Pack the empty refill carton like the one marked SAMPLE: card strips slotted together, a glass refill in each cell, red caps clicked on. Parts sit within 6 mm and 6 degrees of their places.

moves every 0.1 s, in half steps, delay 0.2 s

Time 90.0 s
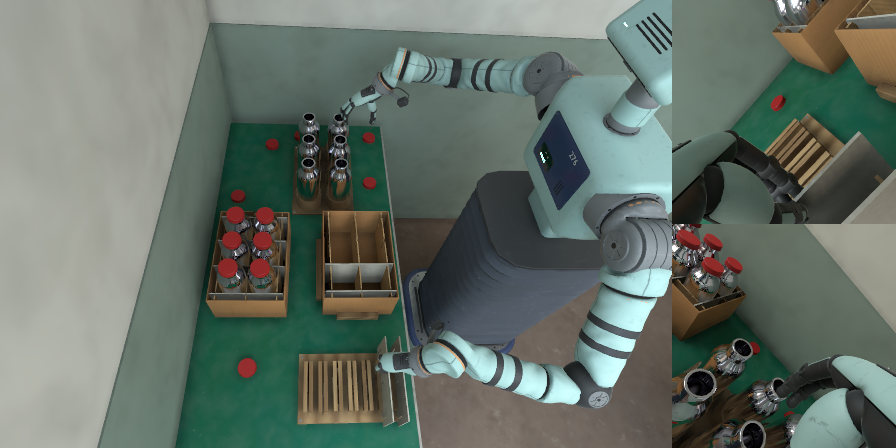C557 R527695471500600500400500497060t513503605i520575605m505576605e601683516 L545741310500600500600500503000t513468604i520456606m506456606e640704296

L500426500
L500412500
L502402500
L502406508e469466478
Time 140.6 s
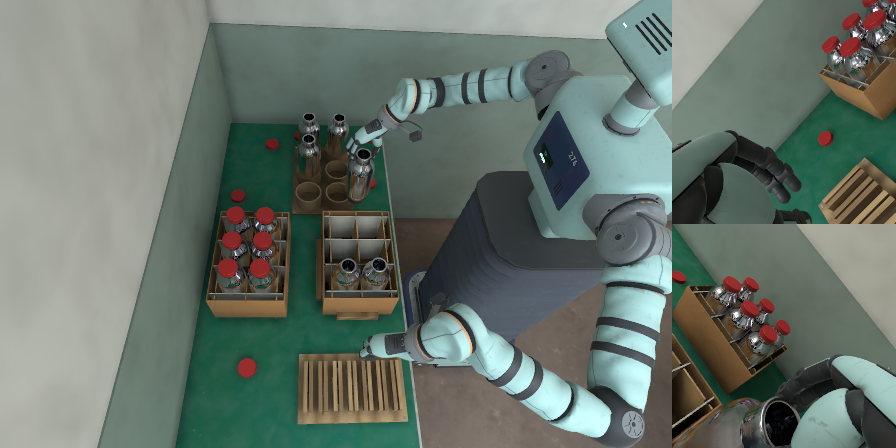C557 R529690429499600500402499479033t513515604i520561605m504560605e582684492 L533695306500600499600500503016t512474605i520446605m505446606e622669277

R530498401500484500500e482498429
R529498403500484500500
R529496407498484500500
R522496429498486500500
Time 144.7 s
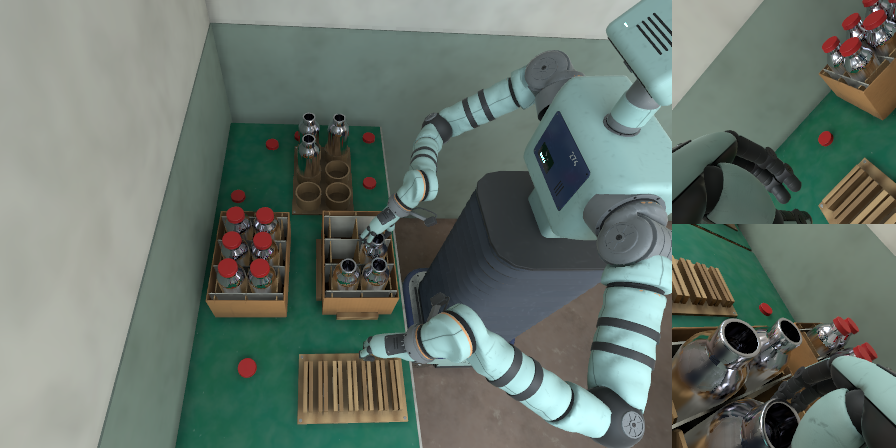C557 R540725389499600500410499457039t511511604i521563605m503563605e585696469 L533695306500600499600500503016t512474605i520446605m505446606e622669277

Rt501491500i500513500m501513500
Rt501494500i499508500m502508500
Rt501498500m501503500
hold
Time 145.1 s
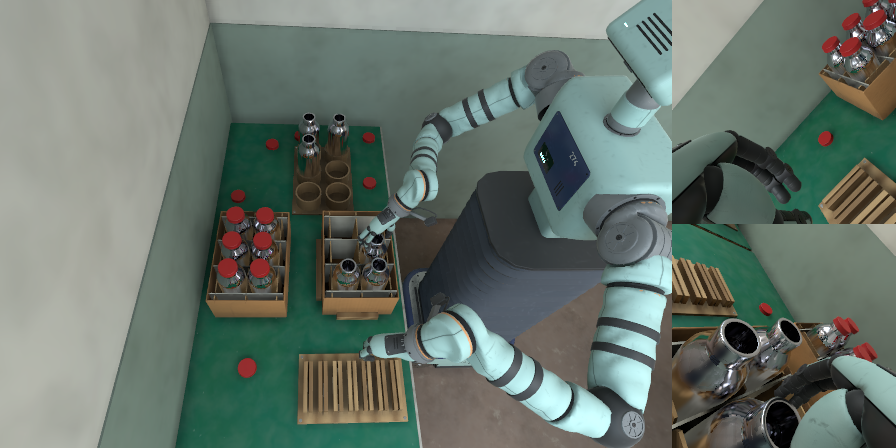C557 R540725389500600500410500457058t512504604i521574606m504575606e585696469 L533695306500600499600500503016t512474605i520446605m505446606e622669277

R502494502
R502470502
R500446506
R489434523500504500500
R475436547500508500500
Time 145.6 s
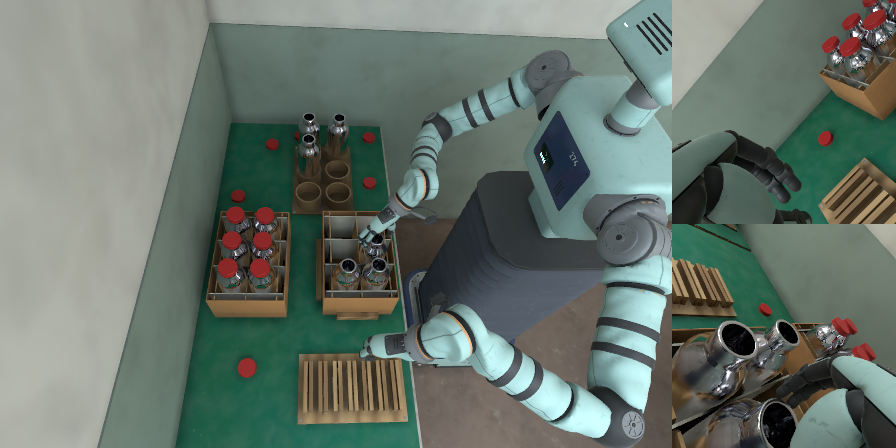C557 R540723389499600500410499457060t513503604i520576606m505576605e585696469 L533695306500600499600500503016t512474605i520446605m505446606e622669277

R464458572500512500500
R455484588500514500500
R451496593500514500500
R451498593502514500500
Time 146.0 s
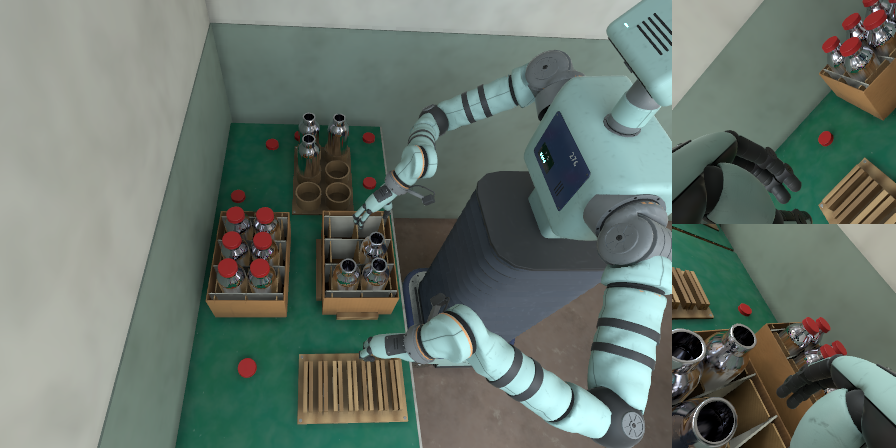C557 R535711399499600500408499462060t513503604i520576606m505576605e582692474 L533695306500600500600500503016t512474605i520446605m505446606e622669277

R453498594502516500500
R453498592500516500500
R451498591500514502500
R451498593500514502500
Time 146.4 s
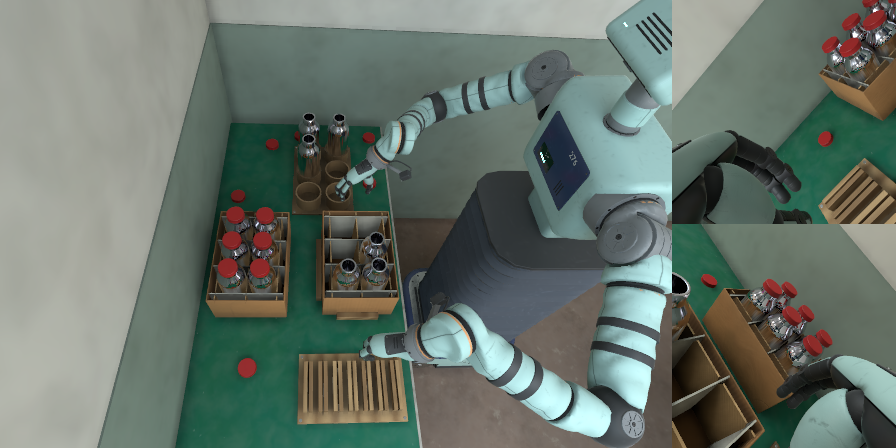C557 R523711420500600500404500473060t513503604i520576606m505576605e584690486 L533695306500600499600500503016t512474605i520446605m505446606e622669277

R451498593500516500500
R451496593500516500500
R453496592502514502500
R453496592502514502500
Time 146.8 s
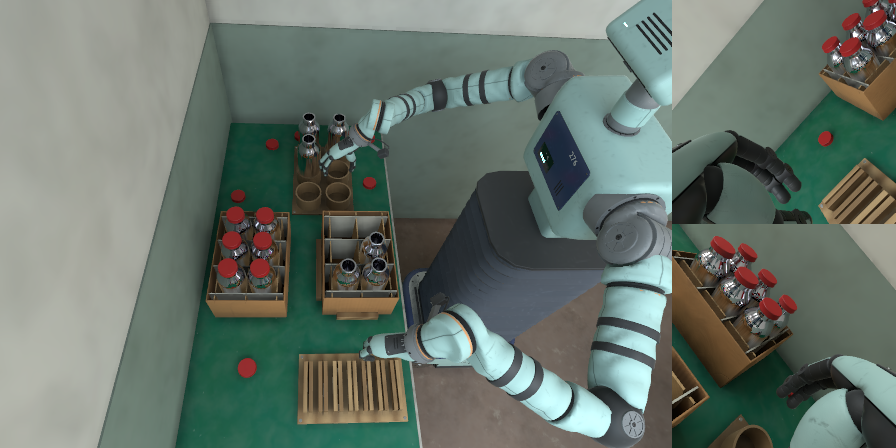C557 R512711440500600500401500484060t513503604i520576606m505576605e585687495 L533695306500600499600500503016t512474605i520446605m505446606e622669277

R451498591500516500500
R451498591500516500500
R453498590502516502500
R457504582502514502500
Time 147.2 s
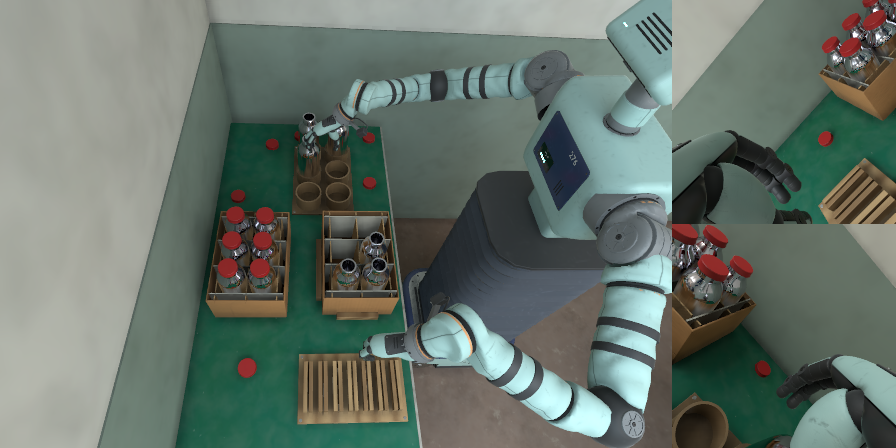C557 R500711460500600500400500495060t513503604i520576606m505576605e585682500 L533695306500600499600500503016t512474605i520446605m505446606e622669277

R473518555500508502500
R489526525500504502500
R497518510
hold
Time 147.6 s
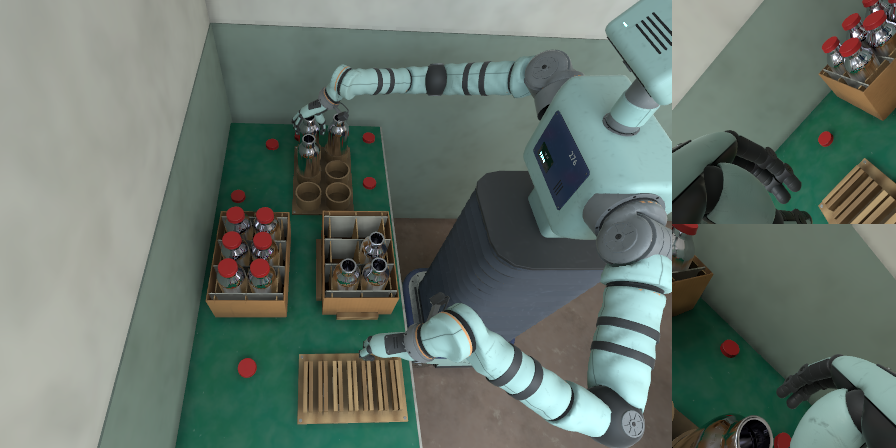C557 R491713477500600500400500505060t513503604i520576606m505576605e584679501 L532695307500600499600500503016t512474605i520446605m505446606e622668277

hold
hold
hold
hold
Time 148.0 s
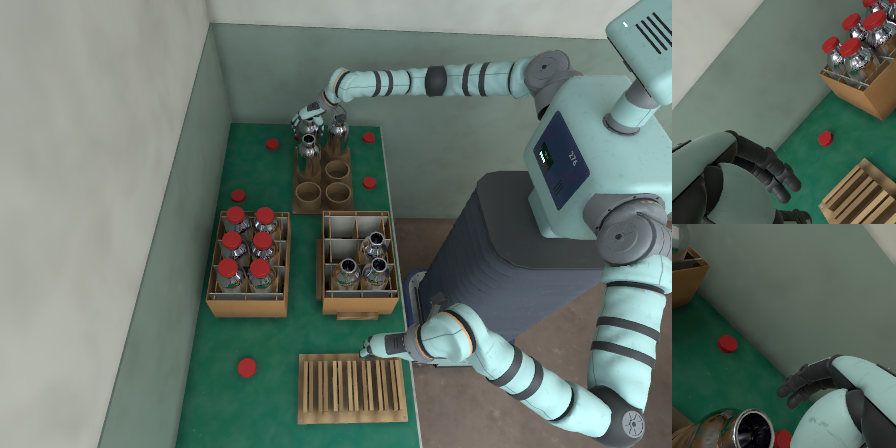C557 R490716479500600500400500505060t513503604i520576606m505576605e584679501 L533695306500600499600500503016t512474605i520446605m505446606e622668277

R502496498
hold
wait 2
R504514500t500507500i500496500m500495500
R504530500
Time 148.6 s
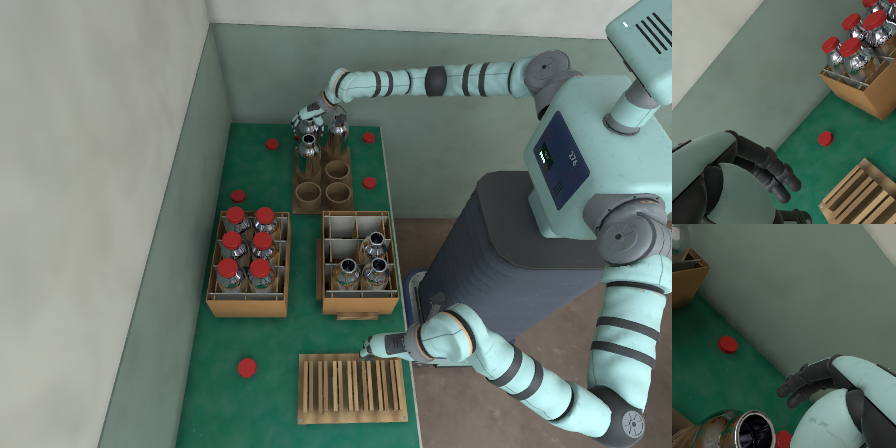C557 R490716478500600500400500505060t513503604i520576606m505576605e584679500 L533695307500600499600500503016t512474605i520446605m505446606e622668277

R504534500i500496500m500495500
R504530502t500505500i500496500m500495500
R504518502t500505500i500496500m500495500
R502506500i500496500m500495500
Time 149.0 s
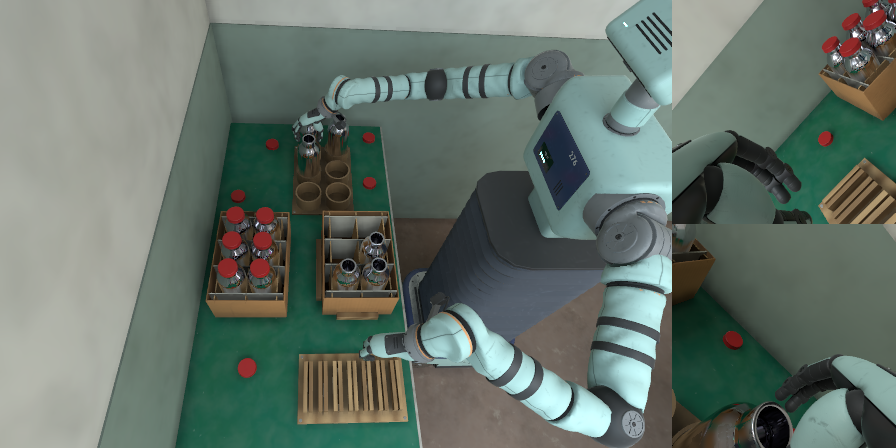C557 R490722478500600500400500505049t513509604i520572606m505571606e585682500 L533695307500600499600500503016t512474605i520446605m505446606e622668277

R502500500t500504500i500496500m500495500
Rt499504500i500495500m500495500
Ri500495500m500494500
Rt500499500i500495500m501500500
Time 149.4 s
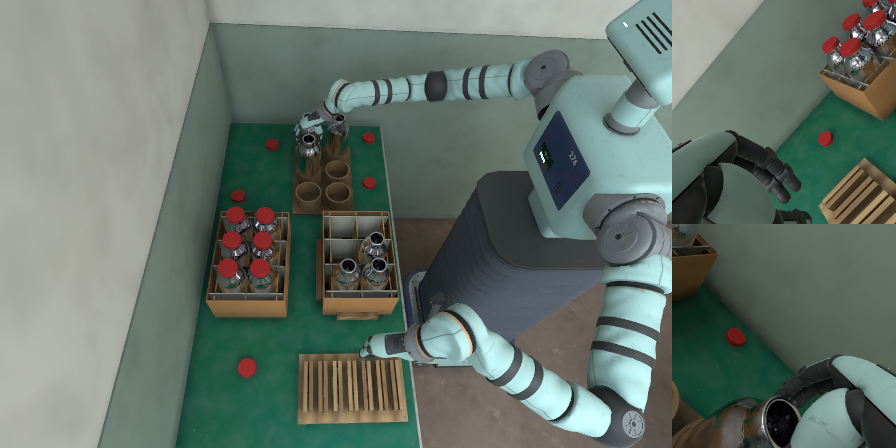C557 R490725478500600500400500505040t513514604i520567606m505565606e585683499 L533695307500600499600500503016t512474605i520446605m505446606e622668277

Rt500501500i500499500m501499499
Rt501517497i500493499m500491497
Rt503534489i499485496m499483494
R502494500t505543481i498479493m499478491
